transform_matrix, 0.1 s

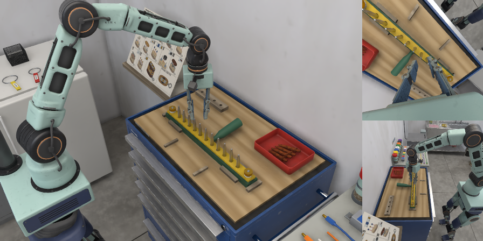R 537 -75 141, 0 1 -100, -83 56 1, 34. Base. Camera -55 -866 905, 43 65 -63, 81 -58 -6
matrix: -0.561 -0.828 -0.004 0.537 -0.828 0.561 0.008 -0.075 -0.004 0.008 -1.000 0.141; gripper: 0.034
base: 0.000 0.000 0.000

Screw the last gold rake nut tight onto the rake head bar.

matrix: -0.369 -0.930 -0.001 0.535 -0.930 0.369 0.000 -0.139 0.001 0.001 -1.000 0.141
